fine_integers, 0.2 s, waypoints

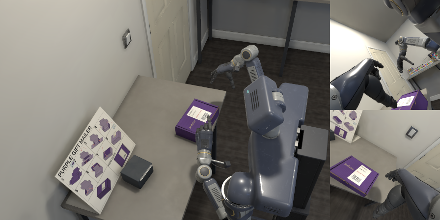R 315 -500 1089, 2 14 -99, 99 -11 0, 96, tips 15 -12 123, 21 106 124, 4 106 125, -13 107 122, -28 104 103. L 306 -200 1079, 22 -89 -39, -9 38 -92, 72, tips 15 12 123, 15 -105 123, 6 -44 74, -10 -40 66, -22 -39 60. Base. Camera 21 813 2377, 30 -61 -74, -93 -34 -9
31469,-50030,108866,-22670,-20278,-1643,9600,1490,-1230,12297,2086,10566,12422,392,10632,12545,-1300,10703,12194,-2799,10357,10269,30620,-19987,107910,-3058,24961,-16485,7175,1496,1236,12270,1498,-10523,12342,639,-4355,7404,-1002,-4002,6585,-2160,-3855,5979,0,0,0

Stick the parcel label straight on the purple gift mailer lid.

done
